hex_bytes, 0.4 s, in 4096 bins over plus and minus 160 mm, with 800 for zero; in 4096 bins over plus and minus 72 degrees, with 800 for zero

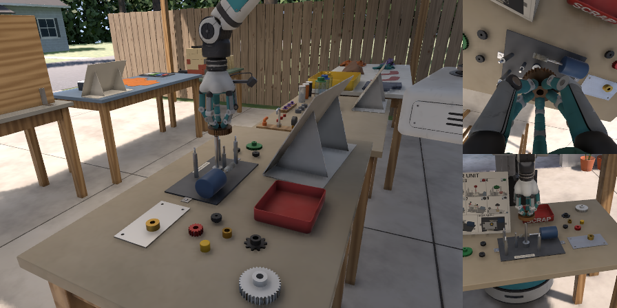R -43 258 898, 0 100 0, -89 0 -46, 20, tips 0 -18 146, 18 -5 146, 11 15 147, -10 14 146, -17 -6 146. Camera 438, -1 37 93, 100 3 0

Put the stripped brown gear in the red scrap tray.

C076E8935800800800F70800800800800800800800800800800800800800800800
